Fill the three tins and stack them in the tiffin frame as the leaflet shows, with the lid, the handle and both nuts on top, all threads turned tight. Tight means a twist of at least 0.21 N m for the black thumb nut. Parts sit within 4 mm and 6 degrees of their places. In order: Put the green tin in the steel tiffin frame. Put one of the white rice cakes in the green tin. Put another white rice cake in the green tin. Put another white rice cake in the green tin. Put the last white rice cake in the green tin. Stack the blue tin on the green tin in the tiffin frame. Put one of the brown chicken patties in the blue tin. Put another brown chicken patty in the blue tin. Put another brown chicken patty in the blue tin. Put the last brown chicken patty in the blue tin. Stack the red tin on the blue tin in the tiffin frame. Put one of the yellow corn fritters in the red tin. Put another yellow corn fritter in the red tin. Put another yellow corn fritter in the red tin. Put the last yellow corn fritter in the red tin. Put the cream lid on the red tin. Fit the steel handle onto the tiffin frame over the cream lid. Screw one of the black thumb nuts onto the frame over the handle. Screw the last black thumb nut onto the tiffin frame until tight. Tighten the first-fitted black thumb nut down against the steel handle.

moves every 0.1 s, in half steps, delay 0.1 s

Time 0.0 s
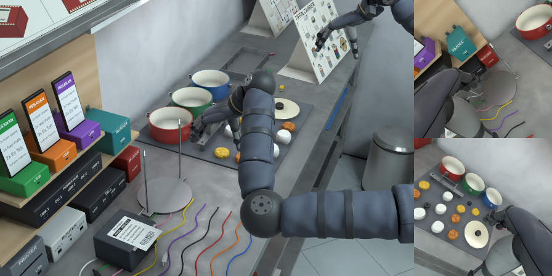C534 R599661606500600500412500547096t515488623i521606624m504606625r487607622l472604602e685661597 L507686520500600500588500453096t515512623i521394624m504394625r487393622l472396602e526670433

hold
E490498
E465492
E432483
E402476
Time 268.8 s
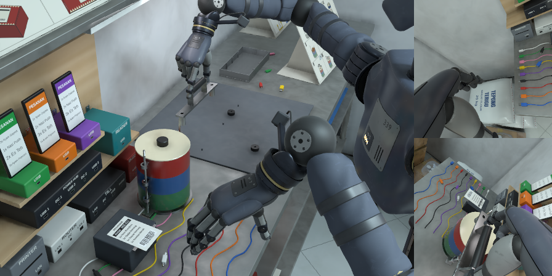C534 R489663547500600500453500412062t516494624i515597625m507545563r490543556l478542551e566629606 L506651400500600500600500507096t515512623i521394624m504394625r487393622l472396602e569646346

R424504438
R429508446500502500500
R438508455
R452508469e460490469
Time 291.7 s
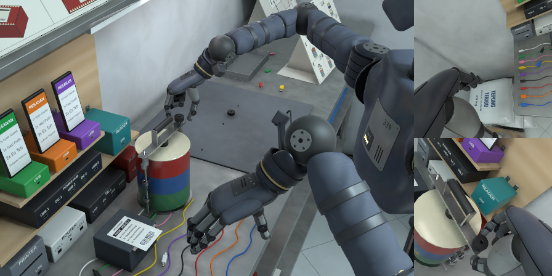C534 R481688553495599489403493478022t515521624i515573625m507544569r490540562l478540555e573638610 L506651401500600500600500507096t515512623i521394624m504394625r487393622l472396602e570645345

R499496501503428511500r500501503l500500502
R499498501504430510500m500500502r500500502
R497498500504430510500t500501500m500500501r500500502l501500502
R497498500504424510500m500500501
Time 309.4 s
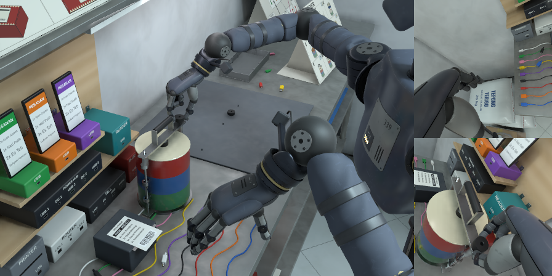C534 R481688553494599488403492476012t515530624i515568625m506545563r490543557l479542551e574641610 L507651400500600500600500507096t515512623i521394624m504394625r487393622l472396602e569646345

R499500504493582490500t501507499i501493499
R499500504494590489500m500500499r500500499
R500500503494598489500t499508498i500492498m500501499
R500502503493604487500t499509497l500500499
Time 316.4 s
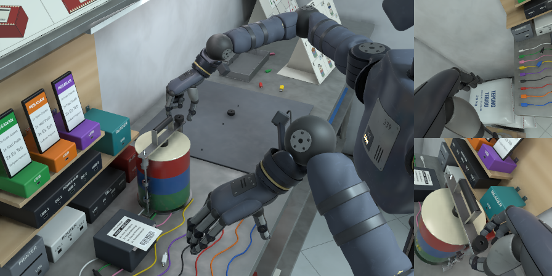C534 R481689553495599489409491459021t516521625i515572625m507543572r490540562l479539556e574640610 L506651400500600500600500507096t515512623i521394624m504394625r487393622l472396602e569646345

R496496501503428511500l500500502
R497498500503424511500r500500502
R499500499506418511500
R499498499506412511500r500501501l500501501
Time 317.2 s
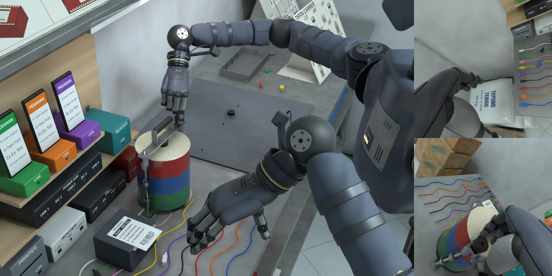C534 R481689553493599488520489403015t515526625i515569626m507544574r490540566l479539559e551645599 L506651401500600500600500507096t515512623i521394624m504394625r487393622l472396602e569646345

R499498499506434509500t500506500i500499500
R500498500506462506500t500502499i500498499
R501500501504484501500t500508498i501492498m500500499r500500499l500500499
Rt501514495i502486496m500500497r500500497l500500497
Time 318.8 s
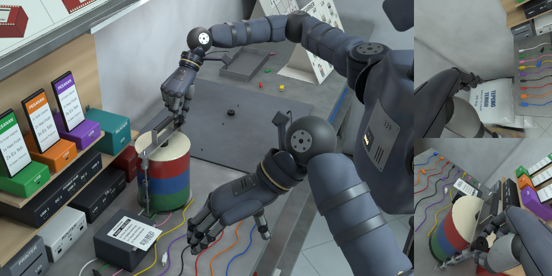C534 R481689553494599489434488425010t515531624i515566625m507545563r490542557l478541551e570642609 L506651400500600500600500507096t515512623i521394624m504394625r487393622l472396602e569646346

R499500504493576493500r500501499l500501500
R499500504494574491500e514490506
R500500503496574490500
R500500503496574490500
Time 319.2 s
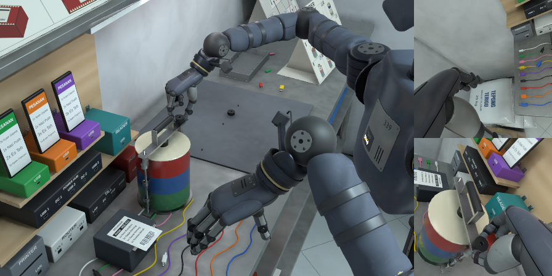C534 R481689553495599488404491472010t516531624i515566625m507545563r490542556l478542551e574640610 L506651400500600500600500507096t515512623i521394624m504394625r487393622l472396602e569646345

R500500503494578491500
R501500504494588491500
R501500504494598489500e441500477
R501500504494602486500
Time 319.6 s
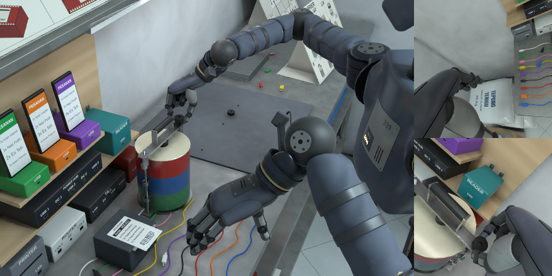C534 R480689553493599487407499537010t517530624i515565625m507545563r490542556l478542551e566641607 L506651400500600500600500507096t515512623i521394624m504394625r487393622l472396602e569646345

R501500504494598486500
R501500504496574490500
R503500503497542494500t499512497i501490498e466492480
R504500504500506497500t500504499i500498500
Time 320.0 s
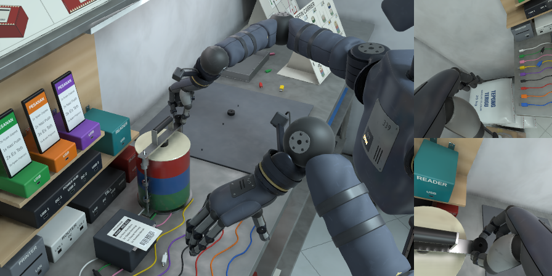C534 R480689553493599487440506580011t516528625i515564624m507545563r490542556l478542551e553641600 L506652400500600500600500507096t515512623i521394624m504394625r487393622l472396602e569646346

R504500501503470503500t501500499i500502500
R503500503504432507500t500499500i500503500
R503500503504406510500t499498500i500504500
R503500503506398511500t499496500i500505500m500500501r500500501
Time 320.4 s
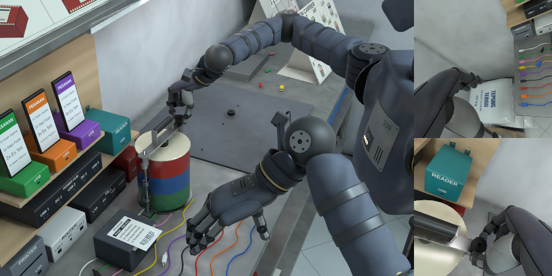C534 R481689554495599488412501548015t517526625i515567625m507545563r490542556l478542551e563641606 L506651401500600500600500507096t515512623i521394624m504394625r487393622l472396602e569646346

R501498499506398514500t499495499i500505500m500499505r500498503l500500503
R500498497504408513500t499497499m500498507r500498506l501498505
R499498499504418513500t499499500i500501501m499499507r500499504l501497504
R497498500504422513500t499500500m499500506l500498504
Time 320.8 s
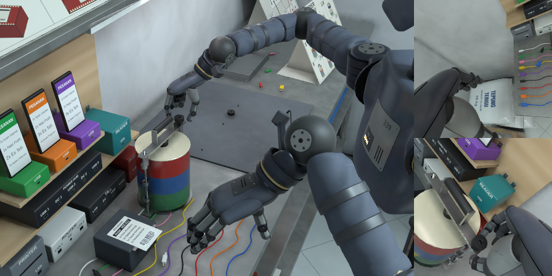C534 R481689553495599489402493481021t516522624i515572625m507543570r490540561l479540555e573641610 L506651401500600500600500507096t515512623i521394624m504394625r487393622l472396602e569646346

R499498501503426511500r500500502l500499504
R499496501503428511500l500500503
R499498499503426511500m500500502r500500502e476500493
R499500499504420510500r500500502
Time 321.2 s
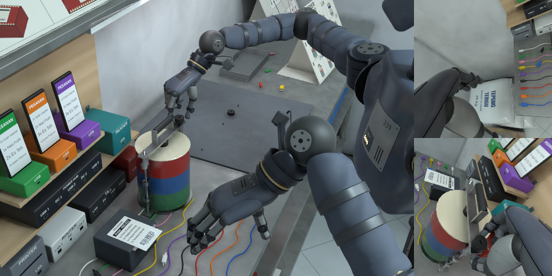C534 R481689554494599489428488432021t516522624i515572626m506543573r490540563l478539559e571641609 L506651401500600500600500507096t515512623i521394624m504394625r487393622l472396602e569646346

R499498499506416511500r500500502
R499500499506410511500r500500502
R500500500507402513500t500502500i500496499
R500500500507396513500t500504500i500494499
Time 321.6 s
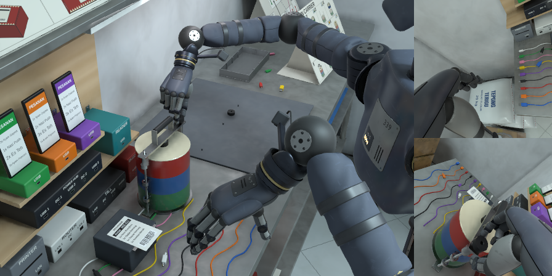C534 R480689554493599489488488401020t516522624i515571626m506543574r490540566l478539559e559644603 L506651401500600500600500507096t515512623i521394624m504394625r487393622l472396602e569646345

R500500497507396513500
R500500497507418510500t500504500i500501500
R499500499506446506500t500503500
R500498500503472503500t499503500
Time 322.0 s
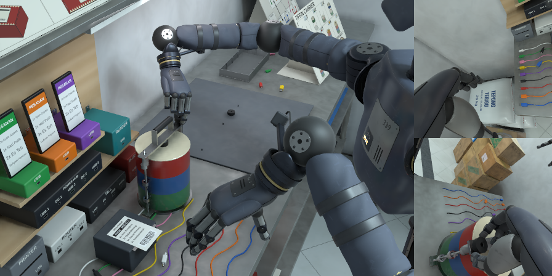C534 R480689553493599488547492412015t516527624i515570625m506543574r490540566l478539559e545645593 L506651400500600500600500507096t515512623i521394624m504394625r487393622l472396602e569646346

Rt499504500
Rt500502500i500497500
Rt501506498i501492498m500500498r500500498l501500499
Rt501512496i501487497m500500497r500500497l501500497
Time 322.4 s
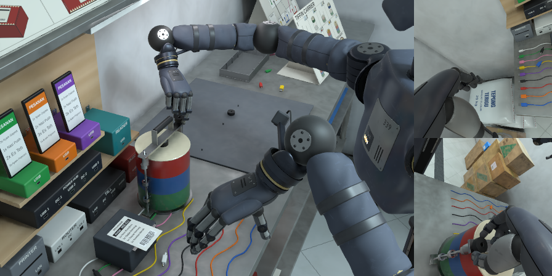C534 R480688553493599488551493414011t515529624i516568625m506543574r490540565l479539559e544645593 L506651401500600500600500507096t515512623i521394624m504394625r487393622l472396602e569646346

Rt501513496i501487497m500500497r500500497
R501500499t501514496m500500497r500500497l501500497
Ri501488497m500500497r500500497
R500500497m500500497r500500497l500500498
Ri502488497m500500497r500500497l500500498
hold
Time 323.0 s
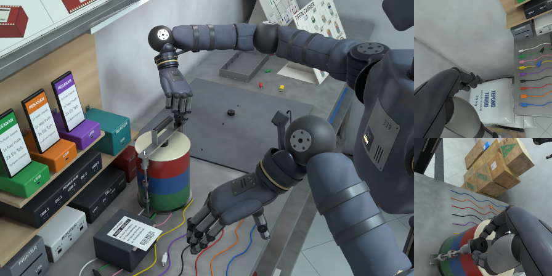C534 R480689553493599488551493414010t515529624i516565625m506543567r490540559l479539554e544645593 L506651401500600500600500507096t515512623i521394624m504394625r487393622l472396602e569646346

Rt502515496m500500497r500501497l500501498
R501500499500506500500
R501500499500520497500t501515496m500500497
R501500501497542494500i501489497m500501498r499501499l500501499
R501500501494572492500
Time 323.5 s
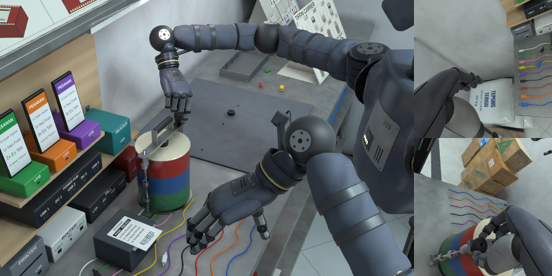C534 R480689553493599489541492409010t515529624i516565625m506543564r490541557l479540552e547646596 L506651401500600500600500507096t515512623i521394624m504394625r487393622l472396602e569646346

R501500501494594489500e579494554
R501500501493604487500m500501499r500502499l500501499
R500500500492602489500
R500500500493592490500
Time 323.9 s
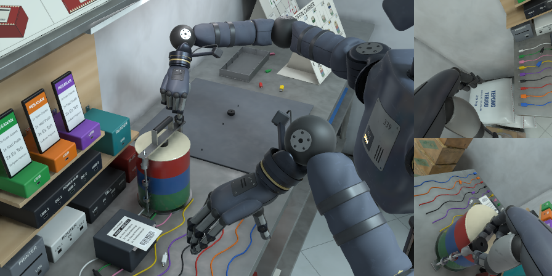C534 R481689553494599489472488405010t514531624i516566625m506545563r490543556l478542551e564644606 L507651401500600500600500507096t515512623i521394624m504394625r487393622l472396602e569646345

R500500500493586490500
R499500501492580491500
R499500501493576493500
R500502500494574491500
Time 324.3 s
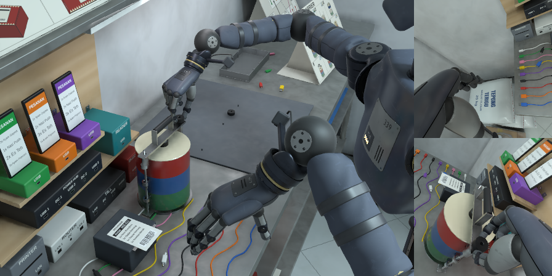C534 R481689553494599488420488441010t515531624i516567625m506545563r490543556l478542551e573642610 L507651400500600500600500507096t515512623i521394624m504394625r487393622l472396602e569646345

R499502501496574490500t503513496i502486496
R500502503496574490500
R500500503494578491500e480498494
R499502501494588489500
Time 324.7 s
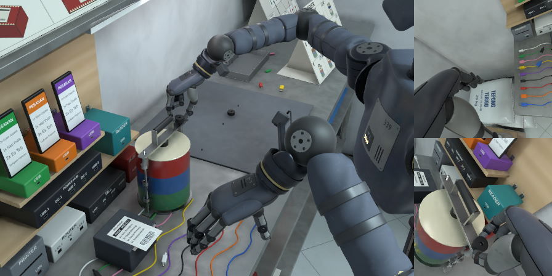C534 R481689553494599488401493492010t516531624i516567625m506545563r490543556l478542551e572641609 L506651400500600500600500507096t515512623i521394624m504394625r487393622l472396602e569646345

R499500501493596487500
R500500503493602487500e425500467
R501502501493600487500
R501500501496576490500
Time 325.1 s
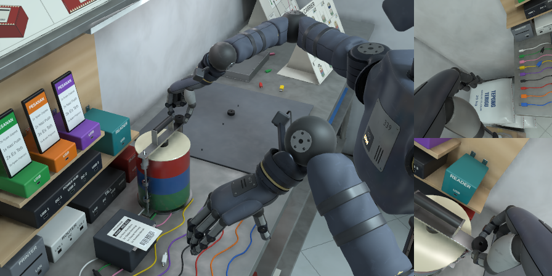C534 R480689553493599487420502560010t516530624i516565625m506545563r490543556l478542551e557642603 L506652400500600500600500507096t515512623i521394624m504394625r487393622l472396602e569647346

R501500501499548493500t500511497i501491498
R503500503499524496500t500504499i500497499
Rt501500500i500501500
Rt501499500i500503500
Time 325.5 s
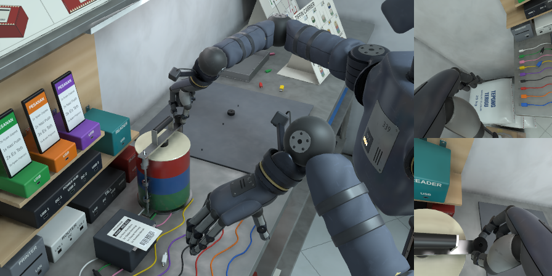C534 R480689553493599488443506582012t516528624i516565625m506545563r490543556l478542551e552642599 L506651400500600500600500507096t515512623i521394624m504394625r487393622l472396602e569647346

Rt500498499i500504500
Rt500497499i500504500
Ri500502500
Rt500496500m500499503r500499502l500499501
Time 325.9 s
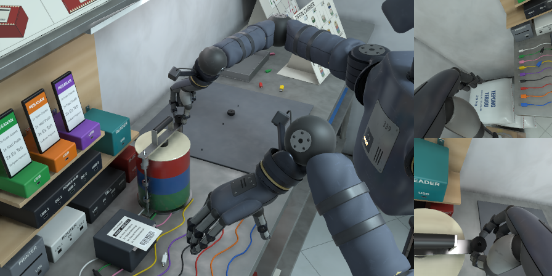C534 R481689553493599487443507582017t517525624i516570625m506545563r490543556l478542551e552642599 L506651401500600500600500507096t515512623i521394624m504394625r487393622l472396602e569647346

Rt499497501i499500501m500499506r500496504l501497503
Ri499501501r500499505l500499504
Rm500500506r500499503l501498504
Rt499500500m500500506r500501504l501499505
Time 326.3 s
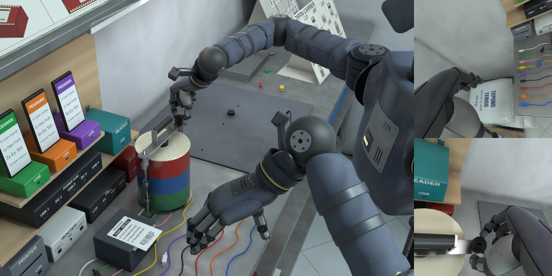C534 R481689553493599487443507582020t516522624i515571626m506544568r490541560l478540554e552642599 L506651401500600500600500507096t515512623i521394624m504394625r487393622l472396602e569647346

Rm500500502
Rm500500502r500501503l500501503
Rm500500502r500500502l500500502e499484501
Ri500501500m500500502e500470500 Le499502501
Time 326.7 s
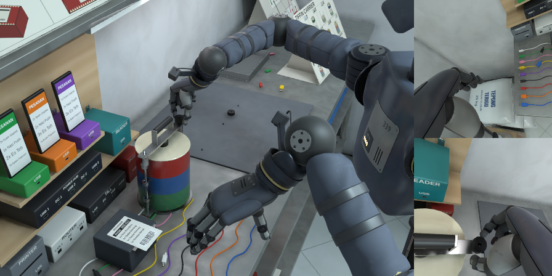C534 R481689553493599487443507582020t515522624i515571626m506544572r490542564l479539559e552641599 L506651401500600500600500507096t515512623i521394624m504394625r487393622l472396602e569647346

Rr500499501e500464497
Rr500499501e500460497
Re499462496 Le501498499
Re499466496
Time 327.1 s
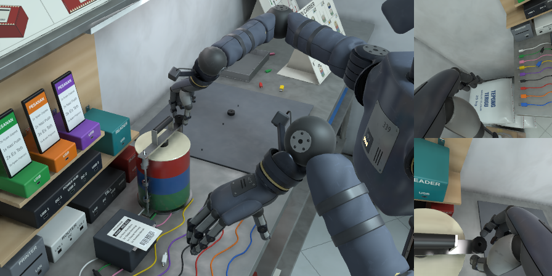C534 R481689553493599487443506582021t515522624i515572626m506544574r490541566l479539560e552633599 L506652401500600500600500507096t515512623i521394624m504394625r487393622l472396602e568647346

Re499466496
Re499462493
Re500466494
hold
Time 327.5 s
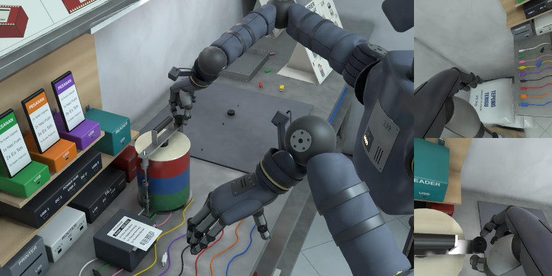C534 R481689553493599487443507582021t515522624i515572626m506544574r490540566l479539560e552625598 L506651401500600500600500507096t515512623i521394624m504394625r487393622l472396602e569646346

hold
hold
hold
R500490500
R501480499
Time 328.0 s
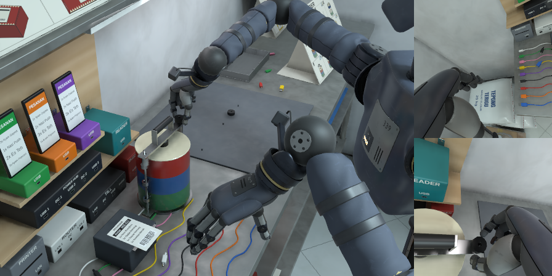C534 R481688553493599487443507582021t515522624i515572626m506544574r490540566l479539560e552625598 L506651401500600500600500507096t515512623i521394624m504394625r487393622l472396602e569646346

R501470499
R500462500
R499442504e507478499
R500426514501504499500t500497500i500502500e511474500
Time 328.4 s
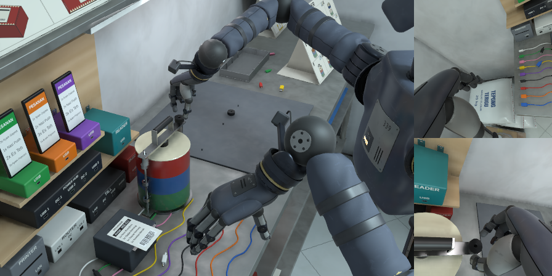C534 R481681553493599487443507582021t515522624i515572626m506544574r490540566l479539560e553622598 L506651401500600500600500507096t515512623i521394624m504394625r487393622l472396602e569646346

R497436542501514496500e517482506
R494458574501524496500e520496511
R496482595503528494500e524502516
R498498603503532494500
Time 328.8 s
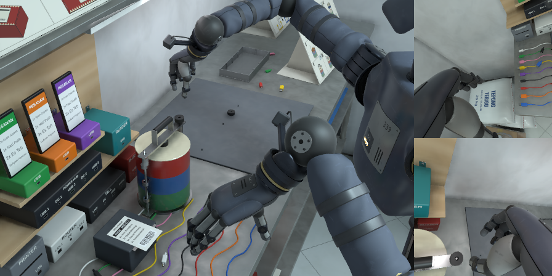C534 R480669565494599489454507588024t515519624i515574626m506544574r490540566l479539560e557620600 L506651400500600500600500507096t515512623i521394624m504394625r487393622l472396602e569647346

R504510603501534493500
R508516599501534493500
R514522596504534493500
R520526593504534493500e517512511
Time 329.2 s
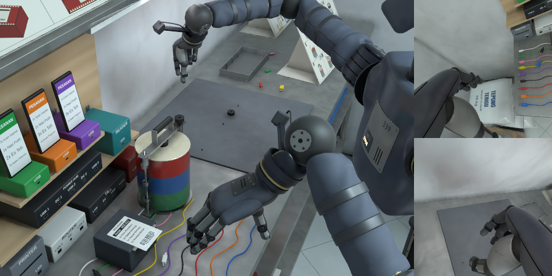C534 R481671587497600491478508597025t515519624i515574626m506544574r490540566l479539560e561624603 L506651401500600500600500507096t515512623i521394624m504394625r487393622l472396602e569647346

R525532591503534494500e516508510
R529536586501534493500e516514510
R535542584501534493500e513520510
R539548579501536493500
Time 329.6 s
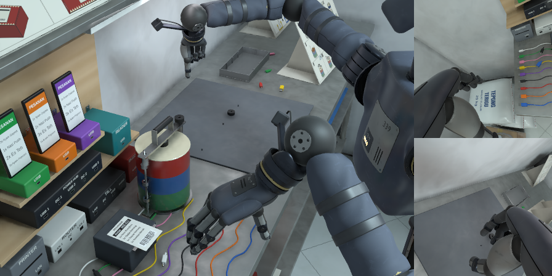C534 R487679607501600493504507600025t515519624i515574626m506544574r490540566l479539560e565627606 L506651401500600500600500507096t515512623i521394624m504394625r487393622l472396602e569647346

R544552575501534493500
R548556571501534493500
R552558567500532494500
R554560562500532494500
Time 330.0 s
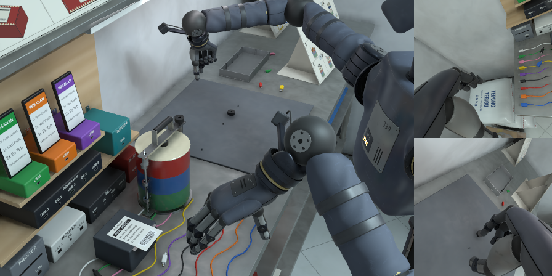C534 R497691623504600493530506595025t515519624i515574626m506544574r490540566l479539560e569632608 L506651401500600500600500507096t515512623i521394624m504394625r487393622l472396602e569647346

R555564558500532494500
R556566554500530494500
R559566548500528494500
R559566545500526494500
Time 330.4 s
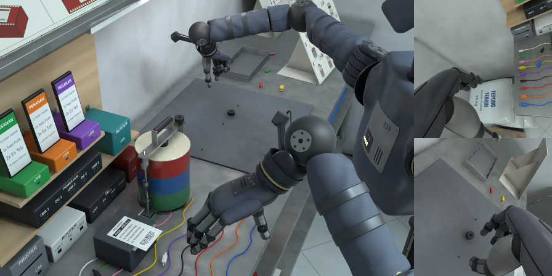C534 R510705636506599491552505585025t515519624i515574626m506544574r490540566l479539560e572636609 L506651401500600500600500507096t515512623i521394624m504394625r487393622l472396602e569647346

R554558540500524494500
R545550531499520496500
R535538521500516497500
R525528514500510497500
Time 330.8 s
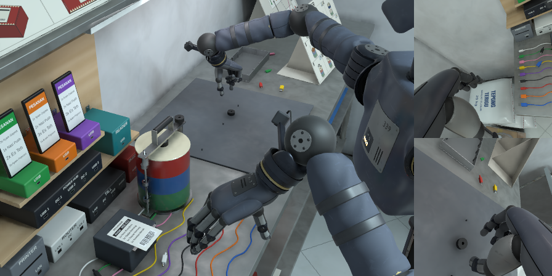C534 R521717644508599489566503575025t515519624i515574626m506544574r490540566l479539560e573639610 L506651401500600500600500507096t515512623i521394624m504394625r487393622l472396602e569647346

R513514507500506500500
R504504501500502500500
hold
hold
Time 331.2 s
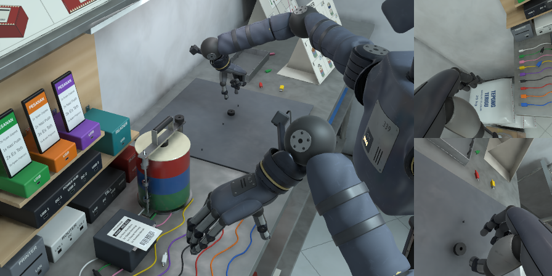C534 R523720645508599489569502573025t515519624i515574626m506544574r490540566l479539560e573640610 L506651401500600500600500507096t515512623i521394624m504394625r487393622l472396602e569647346

R500510500
R500522500
R501542501
R501558501
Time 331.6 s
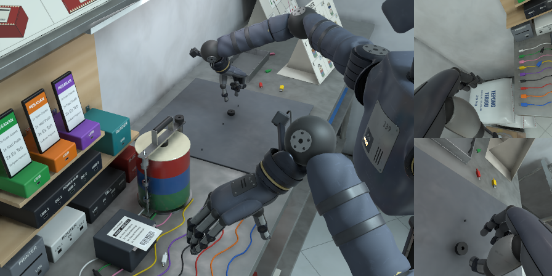C534 R524725645509599489569502573025t515519624i515574626m506544574r490540566l479539560e571641609 L506651401500600500600500507096t515512623i521394624m504394625r487393622l472396602e569647346

R503562500e482524490
R503556500e483526491
R500542500
R500526500
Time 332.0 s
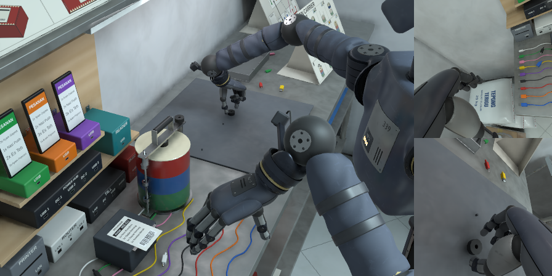C534 R524737645509599489569502573025t515519624i515574626m506544574r490540566l479539560e566646607 L506651401500600500600500507096t515512623i521394624m504394625r487393622l472396602e569647346

R500512500
hold
hold
Rt500505500i499495500
Rt500506500
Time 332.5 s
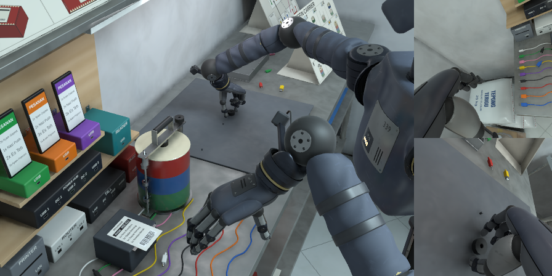C534 R524739645508599489569502573024t515519624i515574626m506544574r490540566l479539560e565647606 L506651401500600500600500507096t515512623i521394624m504394625r487393622l472396602e569647346

Ri500494500
Rt500505500i500493500
Rt500504500i500493500
Rt500504500i501493500
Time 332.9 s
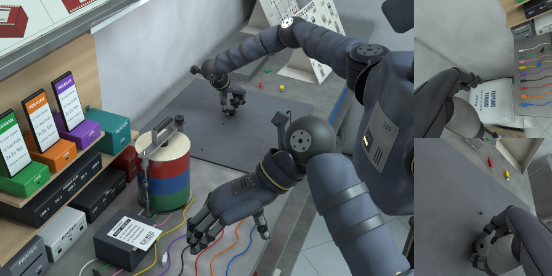C534 R524739645508599489569502573014t515526624i515566626m506544574r490540566l479539560e565647606 L506651401500600500600500507096t515512623i521394624m504394625r487393622l472396602e569647346

Rt500501499i501496499
Rt500506499i501493498m500500499r500500499l500501499
Rt501511497i501489496m500500497r500500497l501500497
Rt501513497i501489497l501500497
